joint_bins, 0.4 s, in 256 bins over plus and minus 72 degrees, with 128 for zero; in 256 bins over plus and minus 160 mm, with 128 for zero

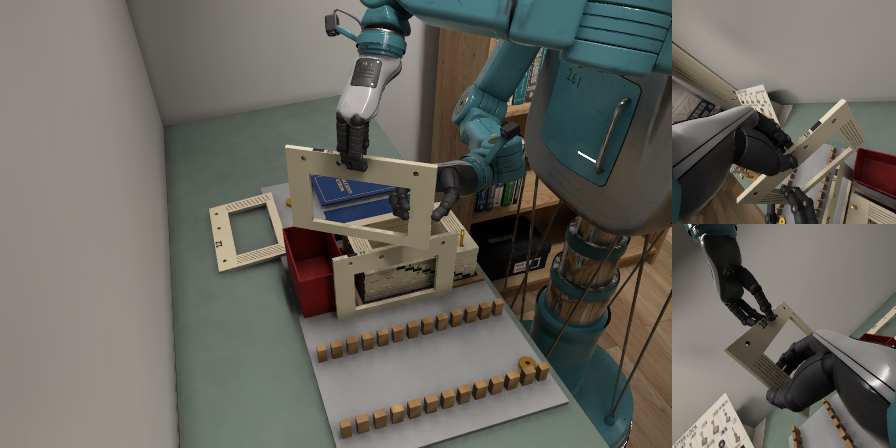R joints 33 1 -66 97 -50 -54 158, 492 141 264, 56 83 0, 83 -55 2, 29, tips 15 25 124, 24 69 125, 7 69 125. L joints 113 6 -102 67 77 -102 111, 571 94 346, 0 0 -100, -58 -82 0, 3, tips 15 -38 125, 23 -57 125, 6 -56 126. Torso joints 398. Base. Camera 756 698 748, -18 -75 -64, -96 28 -5

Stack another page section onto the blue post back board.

128 128 128 128 128 128 128 38 128 128 128 128 128 128 128 128 128 128 128 128 128 128 128 128 25 128 135 129 129 122 128 128 123 129 128 128 128 128
